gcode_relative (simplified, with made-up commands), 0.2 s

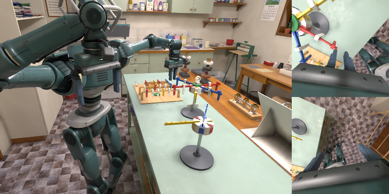R 331 -344 1290, -1 0 -100, -35 -94 0, 110. L 375 331 1130, 1 -1 -100, -57 -82 1, 22. Base. Camera 636 -726 1511, -35 83 -44, 92 40 3

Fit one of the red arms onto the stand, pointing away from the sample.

T2 G91 G1 X-27.2 Y47.3 Z-7.1 A0.4 B-0.3 C-2.1 S21.9
